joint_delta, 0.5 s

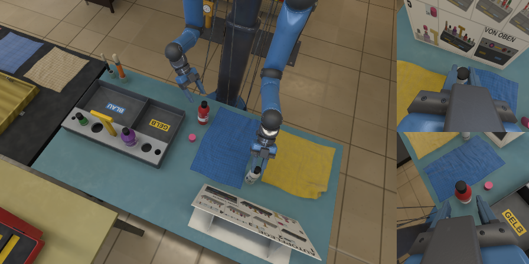R joints -5 -18 136 36 -93 -51, 358 -60 992, 27 61 -75, 91 -40 0, 62. L joints 10 4 110 0 -72 0, 587 306 969, 66 12 -74, 18 -98 0, 27. Torso joints 737. Base. Camera 973 182 1911, -43 -16 -89, -38 92 2

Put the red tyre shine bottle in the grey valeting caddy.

R399543443455562568500 L500501498501499500473 B500500500
